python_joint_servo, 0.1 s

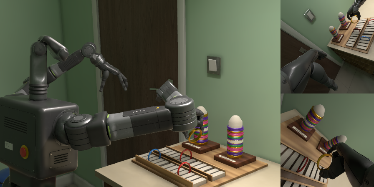R joints 111 52 -98 102 -122 86 -115, 570 -313 159, -3 -22 -97, 95 -31 5, 42, tips 15 8 125, 15 85 125, 7 44 63, -10 42 57, -22 41 51. L joints 105 39 -66 84 92 -83 4, 565 154 295, 0 0 -100, -73 68 0, 96, tips 15 12 123, 21 -106 124, 4 -106 125, -13 -107 122, -28 -104 102. Torso joints 215. Base. Camera -743 -1186 691, 73 65 -22, 66 -75 -3
right.servo_j([1.934, 0.899, -1.716, 1.772, -2.131, 1.502, -2.010])
right.gripper.move(0.042)
right.move_thumb(0.015, 0.008, 0.125)
right.move_index(0.015, 0.085, 0.125)
right.move_middle(0.007, 0.044, 0.063)
right.move_ring(-0.010, 0.042, 0.057)
right.move_little(-0.022, 0.041, 0.051)
left.servo_j([1.838, 0.686, -1.147, 1.468, 1.597, -1.446, 0.072])
left.gripper.move(0.096)
left.move_thumb(0.015, 0.012, 0.123)
left.move_index(0.021, -0.106, 0.124)
left.move_middle(0.004, -0.106, 0.125)
left.move_ring(-0.013, -0.107, 0.122)
left.move_little(-0.028, -0.104, 0.102)
torso.move(0.215)
base.move(0.000, 0.000, 0.000)

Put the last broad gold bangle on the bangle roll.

right.servo_j([1.945, 0.958, -1.640, 1.692, -2.055, 1.402, -2.036])
right.gripper.move(0.027)
right.move_thumb(0.016, 0.020, 0.123)
right.move_index(0.016, 0.073, 0.124)
right.move_middle(0.007, 0.045, 0.063)
right.move_ring(-0.010, 0.042, 0.056)
right.move_little(-0.021, 0.041, 0.051)
